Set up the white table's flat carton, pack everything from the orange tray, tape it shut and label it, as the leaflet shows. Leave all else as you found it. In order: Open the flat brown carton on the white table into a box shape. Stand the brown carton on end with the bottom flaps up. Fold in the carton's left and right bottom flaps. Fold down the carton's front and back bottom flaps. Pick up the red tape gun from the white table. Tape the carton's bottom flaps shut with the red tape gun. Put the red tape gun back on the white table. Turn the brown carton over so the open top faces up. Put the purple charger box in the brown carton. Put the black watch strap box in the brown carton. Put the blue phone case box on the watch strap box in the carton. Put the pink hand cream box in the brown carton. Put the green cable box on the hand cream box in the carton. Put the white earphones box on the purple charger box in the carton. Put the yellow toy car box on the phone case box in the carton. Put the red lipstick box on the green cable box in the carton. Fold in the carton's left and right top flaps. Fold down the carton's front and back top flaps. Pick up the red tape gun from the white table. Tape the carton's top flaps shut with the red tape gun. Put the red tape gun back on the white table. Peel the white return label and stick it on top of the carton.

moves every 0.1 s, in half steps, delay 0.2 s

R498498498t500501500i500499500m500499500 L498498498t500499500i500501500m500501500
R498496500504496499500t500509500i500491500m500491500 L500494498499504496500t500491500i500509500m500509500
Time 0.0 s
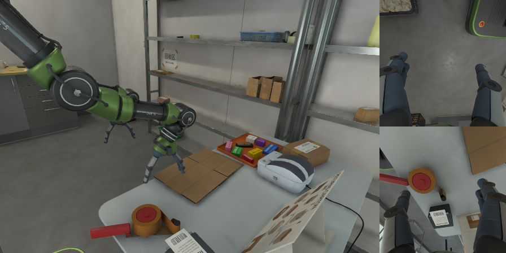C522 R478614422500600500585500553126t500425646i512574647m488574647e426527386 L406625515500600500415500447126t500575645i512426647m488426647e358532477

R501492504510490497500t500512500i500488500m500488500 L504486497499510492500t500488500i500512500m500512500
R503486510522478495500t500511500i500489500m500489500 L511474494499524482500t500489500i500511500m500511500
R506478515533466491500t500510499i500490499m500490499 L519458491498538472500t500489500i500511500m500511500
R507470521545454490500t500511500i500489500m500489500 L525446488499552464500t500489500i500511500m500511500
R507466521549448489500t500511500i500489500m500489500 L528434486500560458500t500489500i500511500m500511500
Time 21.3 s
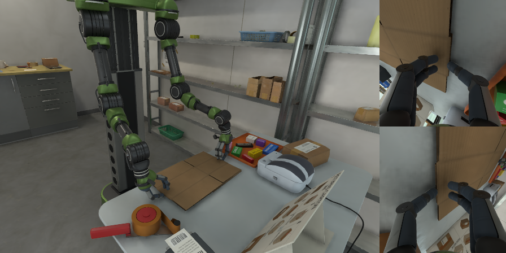C522 R474654446556575535543437565020t500481646i512518646m488518646e402573505 L548655525482586453568546558017t500517645i512483646m488483646e482575593

R505500509
hold
Rt500503499
Rt500504499 Lt500499500
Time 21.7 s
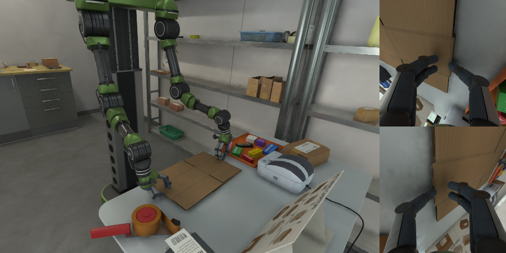C522 R475654447556575535543438565023t500478646i512518646m488518646e402574505 L548655524482587453568545558020t500520646i512483646m488483646e482575593

hold
Rt500505499
R503500508 Lt500498500
R505496507t500506499
R505492509
R508484511t500507499
R510474515 Lt500497500
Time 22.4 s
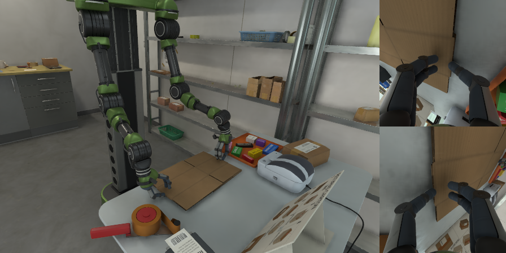C522 R475653447556576535543438565023t500478646i512518646m488518646e402574505 L548655524482587454568545558019t500520646i512483646m488483646e482575593

R512468516t500509498 L496504499
R513464518 L496504499
R515464518t500511497 L496504501t500496499
R515464518 L496506501t500495499
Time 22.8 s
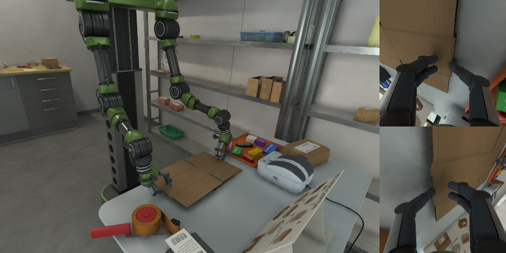C522 R476649448555576534544438565024t500477646i512518646m488518646e402574507 L548655524483587454568545558020t500521646i512483646m488483646e482575593

R515466518t500512497 L496506501t500493499
R515468520 L496506501
R515472518t500513497 L496506501t500492498
R515480518t500514496 Lt500492498
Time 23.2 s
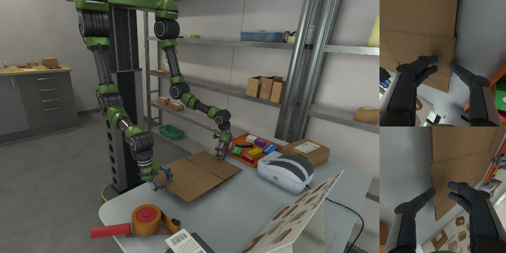C522 R477643449555576534544439566024t500477646i512518646m488518646e401575509 L549655525483587454568545558021t500521646i512483646m488483646e482575593

R512488516 Lt500491498
Rt500515496
Rt500515496 Lt500491498
Lt500490498
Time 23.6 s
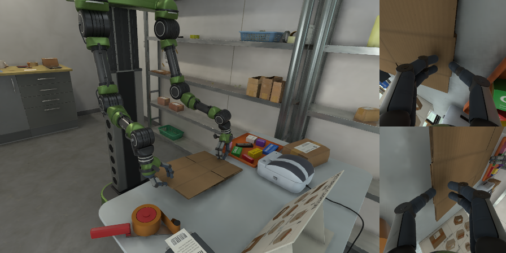C522 R477640450555576534544439566023t500478646i512518646m488518646e401575509 L549655525483587454568545558020t500520646i512483646m488483646e482575593

Rt500515496
Lt500489498
Rt500512497
Lt500490497
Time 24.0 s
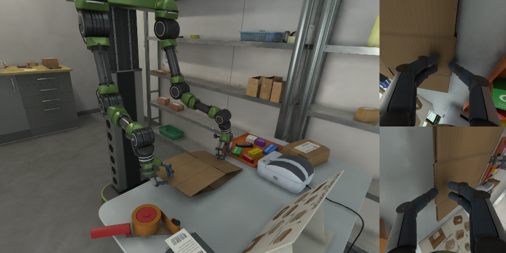C522 R478640451555576534544438565017t500484645i512518646m488518646e401575509 L549654526483587454568545558019t500520646i512483645m488483646e482575593

R507500509t500508498 L492510497t500489497i500499502
R510488511 L494510499t500489496
R512470512t500506498 L498508502t500492496i500496502m500497500
R517446518t500505499 L498508502
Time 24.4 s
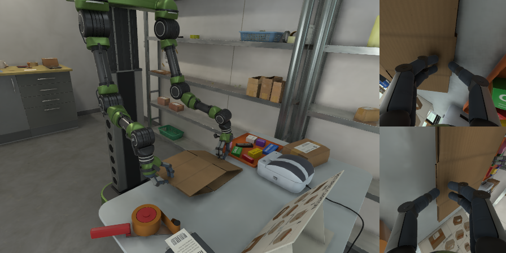C522 R478640451555576535544438565016t500485644i512518646m488518646e401575509 L549654526482587454567545558019t500519646i512483645m488483646e482575593

R521428523 L496506503i500496503m500498500
R526418529t500504499 L491504495t500493497i500496503
R529416536t500504499 L482504486t500494498i500495504
R536420541 L473502478i500494504
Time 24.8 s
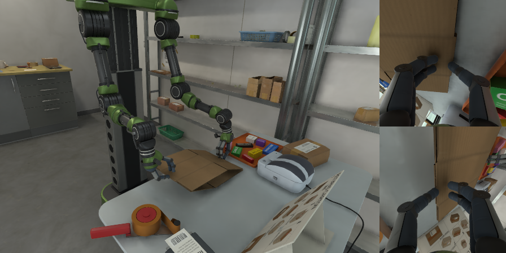C522 R479632452556576534544438565017t500484645i512518646m488518646e401575510 L550654526481586453567546558020t500519645i512483645m488481647e483575593

R541424549 L465502467i500491505
R550436556t500508498 L456504458i500487506
R557448563 L453506456i500480508m500495502
R564470570t500511497 L459512465t500498499i500472510m500489505
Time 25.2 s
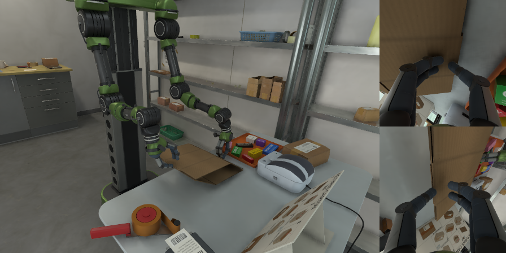C522 R484618457555576534544439566023t500478646i512518646m488518646e402575512 L548651523482587453568545558005t500515644i512497640m488489642e481575593

R571490575t500514496 L471518482t500502501i500470511m500488507
R574514580t500514497 L490514499t500504502i500473507m500489506
R569536577 L512500516t500501502i500496503m500497503
R555532561t500500501i500498500 L531480532t500498502i500512498m500506500
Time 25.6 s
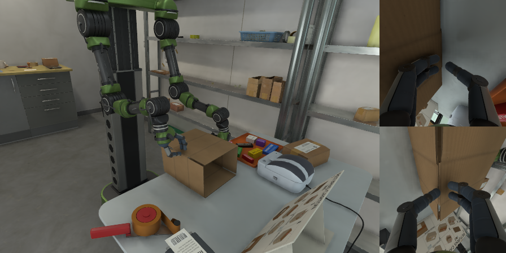C522 R492613466555576534544439566012t500489642i512519646m488518646e404575513 L544651520480586452567547557016t500514644i512480649m488483646e481575592

R542526555t500497502i500497500 L534472542t500496501i500516497m500509499
R532522544t500494502i500496500 L532474540t500495500i500515496m500508499
R525518533t500493502 L529478536t500494500i500511498m500507500
R522516525t500493502i500499500 L529482532t500494500i500508499m500506500
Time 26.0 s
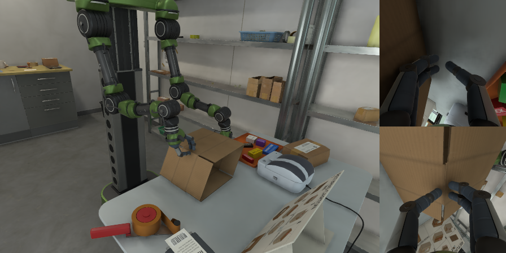C522 R502618475556575535543438565012t500489644i512519647m488518646e407575515 L548649524481586453567546558009t500513646i512486648m488488647e481575594

R519514522t500494502 L529482530t500495500m500505500
R519514520t500495501 L529482534t500492496i500507497m500507497
R517516522t500496501 L532478538t500483491i500514493m500514493
R519520524 L539472545t500477486i500518490m500519490
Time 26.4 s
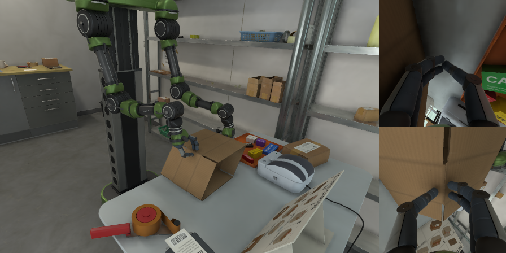C522 R506621480556575535543437565020t500481646i512518647m488518646e408575516 L553646530481586453567546558000t500506645i512496647m488496647e482575595

R520522525 L543466548i500517491
R519520522t500499500 L538470543t500487493i500512495m500511495
R514514516 L527478533t500494497i500506497m500505497
R507510509 L515486518t500501500i500501500m500500499
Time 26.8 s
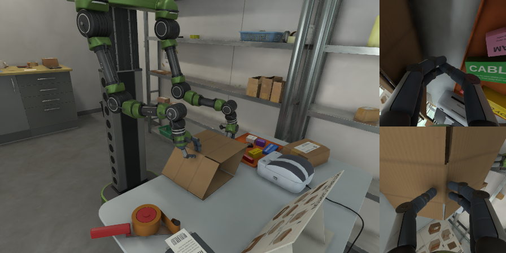C522 R509624483556575535543437565021t500480646i512518647m488518646e410574517 L560642537481586453567546558000t500502643i512498645m488499645e484575597

Rt500499500 Lt500502500i500499500m500498500
Rt500500499 Lt500501500
hold
Rt500501500
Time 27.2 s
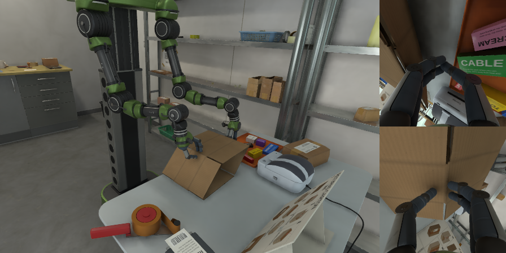C522 R510625484556575535543438565021t500479646i512518647m488518646e410574517 L562640539481586453567546558000t500505644i512497646m488497646e485575597

Lm500501500
hold
Rt500501500
Ri500500499
hold
hold
hold
hold
Ri500500501
hold
hold
hold
hold
hold
hold
hold
hold
Ri500500499
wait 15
Lm500501500
hold
hold
hold
hold
hold
hold
hold
hold
hold
Rt500499500 Li500501500
hold
Ri500500501
hold
hold
Lt500499500
Rt500501500
hold
hold
hold
hold
hold
Ri500500499
hold
hold
hold
R496498501
R491492493
R484484486
R470470472i500500501
R458460458
